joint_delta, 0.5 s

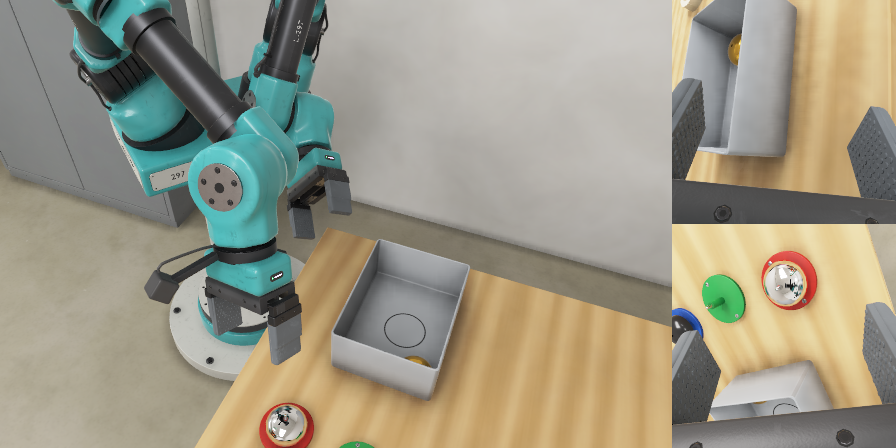R joints -9 42 88 -51 41 -67, 779 -238 155, 39 -16 -91, -88 -34 -32, 94. L joints -33 44 122 27 -46 91, 597 -46 103, 85 -32 -42, -52 -34 -79, 94. Camera 1142 -352 684, -62 38 -69, 51 86 1

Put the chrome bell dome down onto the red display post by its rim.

done
